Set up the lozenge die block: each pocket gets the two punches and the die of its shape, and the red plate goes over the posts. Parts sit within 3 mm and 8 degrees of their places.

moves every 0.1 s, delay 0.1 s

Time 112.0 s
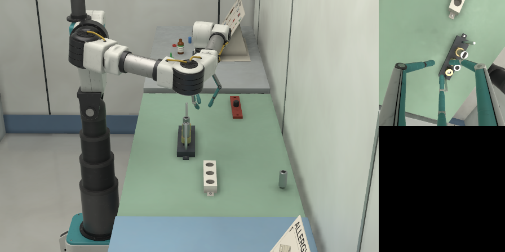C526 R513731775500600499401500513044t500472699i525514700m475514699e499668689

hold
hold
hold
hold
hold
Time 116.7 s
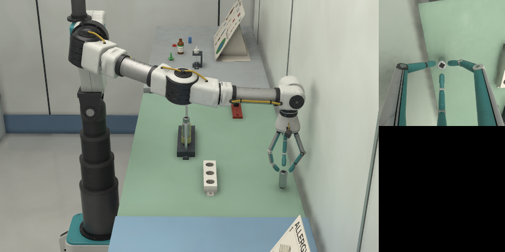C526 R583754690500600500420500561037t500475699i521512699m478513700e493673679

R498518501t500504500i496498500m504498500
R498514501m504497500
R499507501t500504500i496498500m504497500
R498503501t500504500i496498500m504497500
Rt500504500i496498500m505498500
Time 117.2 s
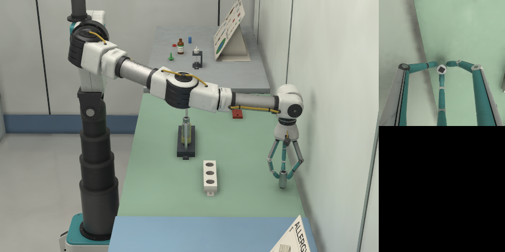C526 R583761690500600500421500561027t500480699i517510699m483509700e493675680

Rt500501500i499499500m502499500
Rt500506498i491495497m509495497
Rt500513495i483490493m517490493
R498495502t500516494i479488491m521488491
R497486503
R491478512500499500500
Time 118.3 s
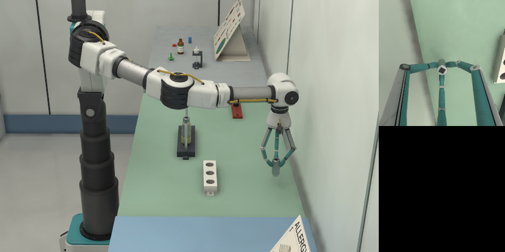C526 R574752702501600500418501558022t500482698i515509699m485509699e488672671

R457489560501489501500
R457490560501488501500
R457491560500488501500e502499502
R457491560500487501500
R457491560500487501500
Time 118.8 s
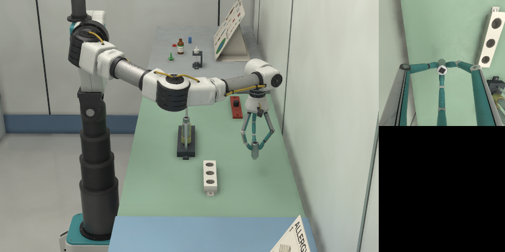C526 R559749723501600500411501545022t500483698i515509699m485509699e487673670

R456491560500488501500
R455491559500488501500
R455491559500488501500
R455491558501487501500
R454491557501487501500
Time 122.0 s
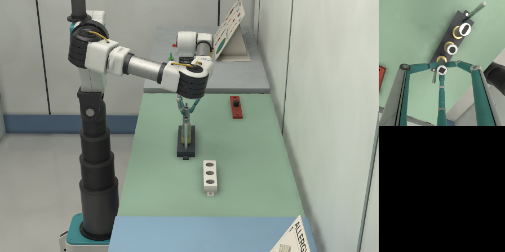C526 R497744788499600500400499502022t500482698i515509699m485508699e502677700

R500501500500500501500
R501503500
R501504500
R500504501
R499504501
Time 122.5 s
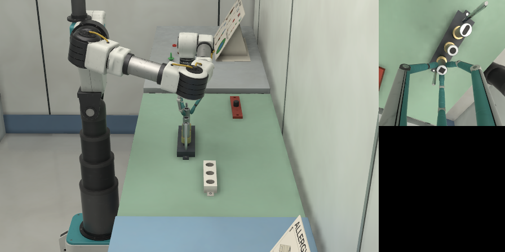C526 R498746788498600500400498502022t500482698i515509699m485508699e501677700

R498504501
R499504501
R499505501
R499505501
hold
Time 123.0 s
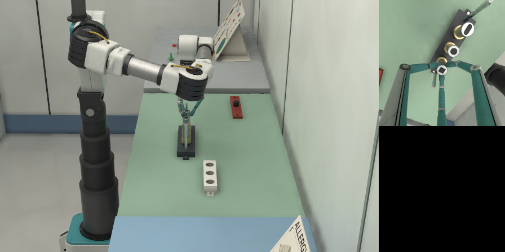C526 R498748788498600500400498502022t500482698i515509699m485508699e501678700

R499501501
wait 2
Rt500507498i489494496m511494496
R499497501t500499500i500500501m500500501
R499490501i501500500m499500500
R499479501t500499500i501501500m499501500
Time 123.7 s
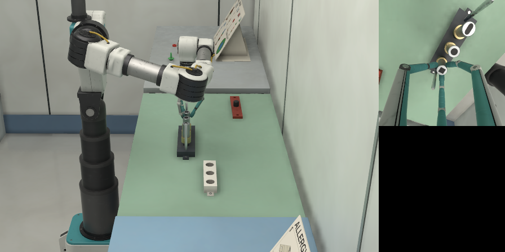C526 R498749788498600500400498502025t500481698i516510700m484509700e501679700

R499465501t500498500i501501499m499501499
R499455501t500497500i502501500m498501500
R499452501i503501500m497502500
R499458501i503501500m497502500
Rt500499501i502501500
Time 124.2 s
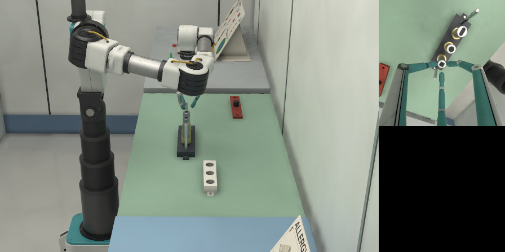C526 R498734788499600500400499502031t500478699i519511699m481511699e503671700

R499491501t500498501
hold
R499502501
hold
hold
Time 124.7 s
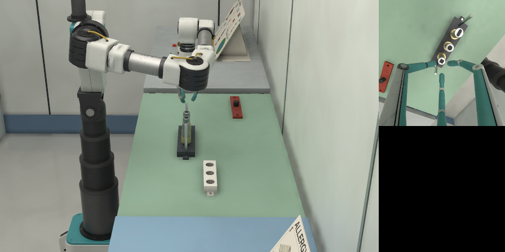C526 R498731788498600500400498502035t500476699i520512699m479512699e503670701

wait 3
B500503500
B500514500
B499530500
B499546500
R498500510499500500500 B498556500
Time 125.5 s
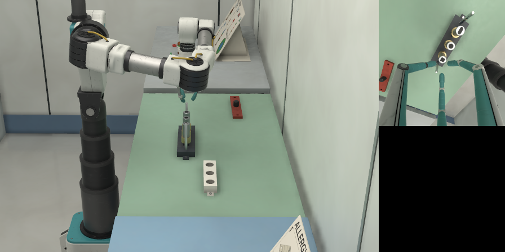C526 R498731793498600501400498502035t500476699i520512699m479512699e503670713

B498561500
B498559500
R499499498 B499551500
B499539500
B499524500
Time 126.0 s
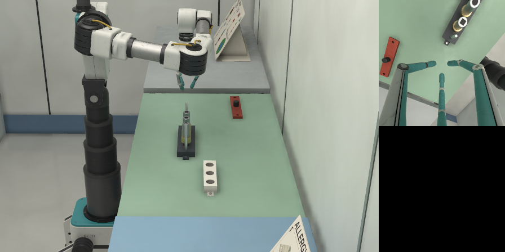C526 R497731827498600499400498502035t500476699i520512699m479512699e502670739

hold
hold
hold
hold
hold
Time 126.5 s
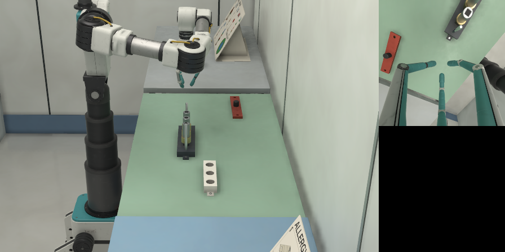C526 R497731828498600500400498502035t500476699i520512699m479512699e501670739

hold
hold
hold
hold
hold
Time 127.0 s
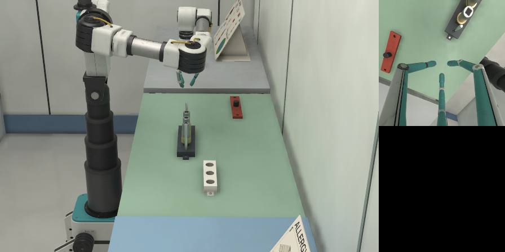C526 R497731829498600500400498502035t500476699i520512699m479512699e502670742

R507502505 B500500500
R516507510500499500500
R529513519500494500500
R539518525500489500500
R546520528500483499500
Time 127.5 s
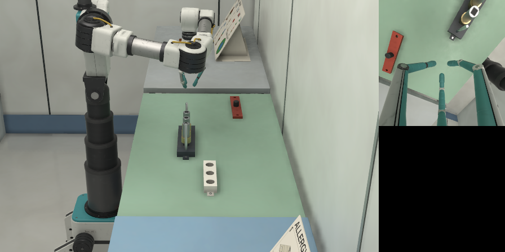C526 R502733832498600500400498499035t500476699i520512699m479512699e503671746

R548521529500478499500
R548520528501476498500
R548521528501474498500
R548520528501474498500
R548521529501474498500
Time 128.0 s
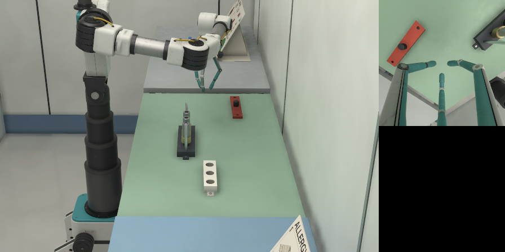C526 R520741842498600500404498472035t500476699i520512699m479512699e504672756

R547521529500474498500
R547521528501475498500
R547521528501476498500
R547522527501479498500
R542522525500484499500
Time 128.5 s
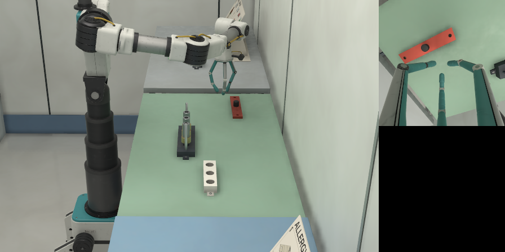C526 R540750853499600500420499440035t500476699i520512699m479512699e505674772

R535521521
R523519515
R513516509
R505511504
hold
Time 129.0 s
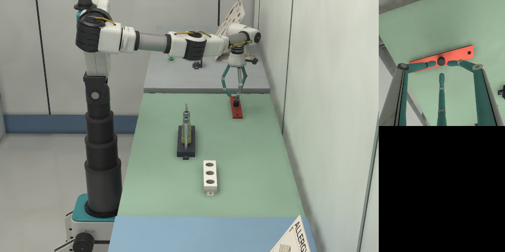C526 R553759861499600499429499430035t500476699i520512699m479512699e502676789

hold
hold
R499499500500500499500
hold
hold
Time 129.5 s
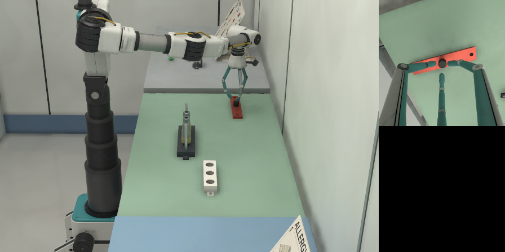C526 R554760861500600500429500430035t500476699i520512699m479512699e502676789

hold
hold
R499500500
R500502500
R501505499
R501507499501500500500
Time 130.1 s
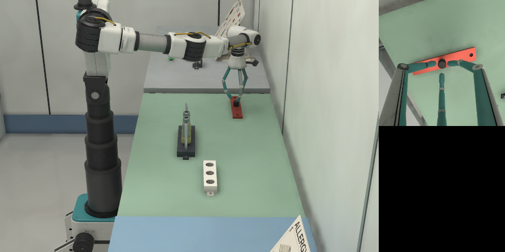C526 R554761861500600500429500430035t500476699i520512699m479512699e502677789

R500511500
R499515500t500503500i498499500m502499500
R499516501t500505500i496498500m504498500
R499514501t500505500
Rt500505500i496498500m504498500
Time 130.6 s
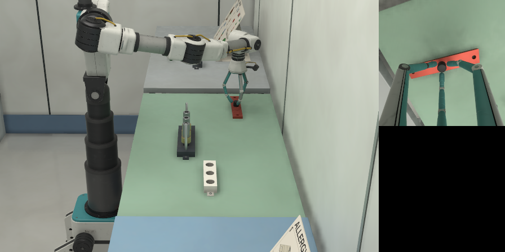C526 R554766861500600501429500430028t500480699i518510699m482510699e501679789

Rt500505500i496498500m504498500
Rt500505500i496498500m504498500
Rt500501500i500499500m501499500
Rt500510496i488493495m513492495
Rt500520492i475485489m525485489
R498495500t500527488i466481483m534480483
R497486498t500523491i471483487m530482486
R493476490t500517494i477487490m524485490
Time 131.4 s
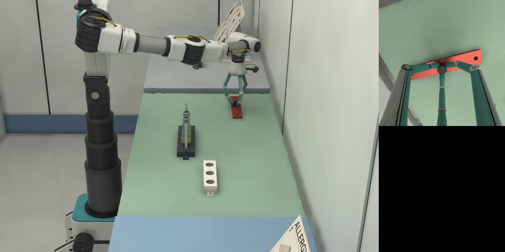C526 R554767861500600501429500430019t500486698i514508699m485510699e501680790

R487467476t500519493i474485488m527483487
R479463461t500522492i470483486m531481485
R474465448t500524491i467481484m534479483
R470468441
R468472438
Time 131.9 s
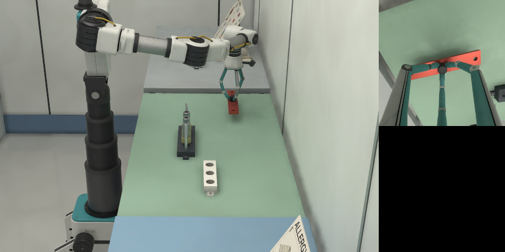C526 R549756848501600501429501430019t500486698i513508699m485509699e504676773

R468474438
R468475438499500502500
R468476438
R467476439
R466475439499500501500
